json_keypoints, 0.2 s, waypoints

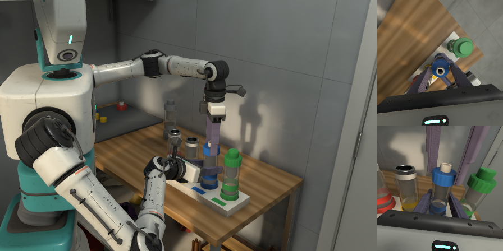R 523 57 947, 81 50 -30, 52 -85 1, 51. L 513 53 1025, 0 0 -100, -8 -100 0, 66. Camera 187 -981 1547, 21 90 -38, 98 -22 4
{"right": {"points": [425.3, -2.3, 983.2, 504.2, 87.7, 946.7, 541.4, 27.1, 947.1]}, "left": {"points": [512.7, 52.1, 1144.8, 509.6, 9.8, 1024.6, 516.3, 95.4, 1025.0]}}

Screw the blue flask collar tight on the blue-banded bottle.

{"right": {"points": [425.3, -2.3, 983.5, 507.6, 82.2, 946.8, 538.1, 32.4, 947.1]}, "left": {"points": [512.9, 52.1, 1144.8, 528.7, 12.7, 1024.6, 497.2, 92.6, 1025.0]}}
